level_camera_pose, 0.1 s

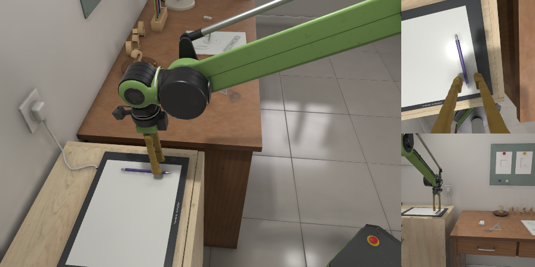R -115 661 565, 6 100 0, 10 0 100, 28. Camera 755, 0 70 72, 100 0 0
R471665391506600500510500600028

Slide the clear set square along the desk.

R475659399506600500508500600028
